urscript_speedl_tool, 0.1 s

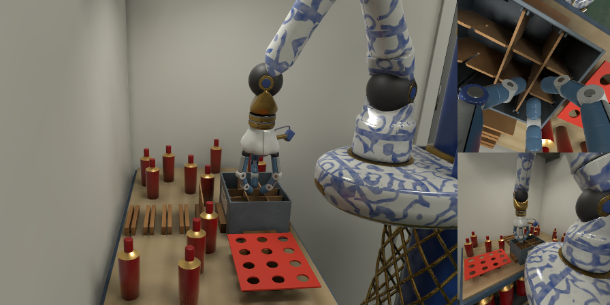R 80 356 857, -2 100 5, 9 5 -100, 21, tips 0 -19 147, 16 9 146, -16 9 146. Base. Camera 485, 1 31 95, 100 -4 0

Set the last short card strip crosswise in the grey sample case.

speedl(in_tool([-0.064, -0.008, -0.008, 0.01, 0.07, 0.66]), a=5)
rq_move(213)
set_thumb([0.000, 0.000, 0.000])
set_index([0.000, 0.000, 0.000])
set_middle([0.000, 0.000, 0.000])
set_base([0.000, 0.000, 0.00])
